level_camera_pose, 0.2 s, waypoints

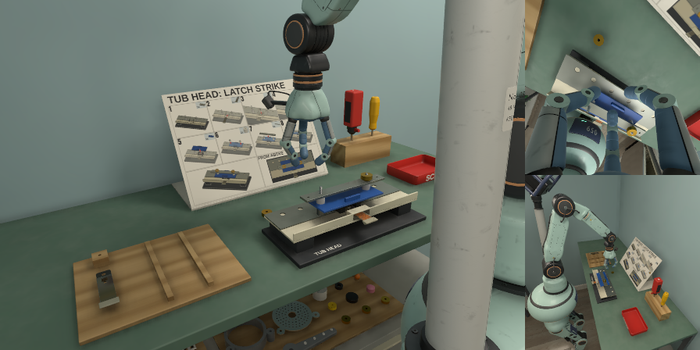R 84 273 739, -1 100 0, 84 1 55, 40, tips 0 -28 147, 24 14 147, -24 14 147. Base. Camera 422, -2 39 92, 100 4 0
R521568435499600500584501555040t500500500i500500500m500500500 B500500500

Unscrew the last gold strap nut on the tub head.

R530567434500600501599500514040
